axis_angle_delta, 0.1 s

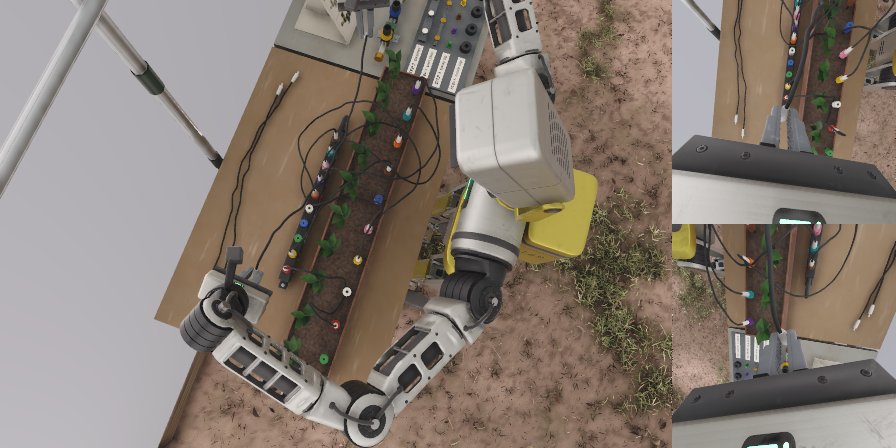R 433 -296 332, -20 17 -97, 94 33 -14, 10. L 462 323 367, 3 -42 -91, -99 8 -7, 11. Base. Camera 291 320 1135, 7 -19 -98, -94 -33 0

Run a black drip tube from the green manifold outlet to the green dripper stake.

right position: -2.1 -0.2 1.6; rotation: 0.97 0.11 -0.20 9.4; gripper: 0.0
left position: 0.0 0.0 -0.1; rotation: 0.91 0.36 -0.18 0.1; gripper: 0.0
base: 0.0 0.0 0.0
